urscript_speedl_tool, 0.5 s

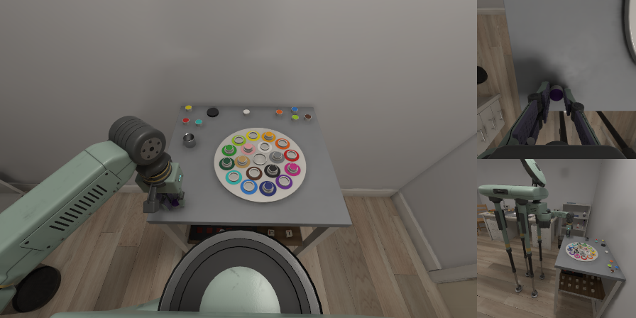R -175 499 232, 0 100 0, 100 0 -2, 24. Base. Head 1 53. Camera 1325, 0 80 60, 100 0 0

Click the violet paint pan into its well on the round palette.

speedl(in_tool([0.003, 0.016, -0.046, 0.00, 0.00, 0.00]), a=5)
rq_move(255)
set_base([0.000, 0.000, 0.000])
set_head([0.00, 0.00])
